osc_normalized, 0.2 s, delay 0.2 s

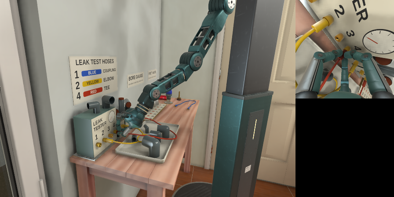R 147 545 868, 61 39 -69, 78 -46 43, 10, tips 0 -16 151, 6 3 147, -15 9 151. Base. Camera -572 802 1211, 85 -48 -24, -49 -87 1

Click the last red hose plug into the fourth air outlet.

[-0.019, -0.017, 0.012, 0.000, 0.000, 0.000, 0.76, 0.000, -0.027, 0.000, 0.034, 0.018, 0.008, -0.019, 0.016, 0.002, 0.000, 0.000, 0.000]
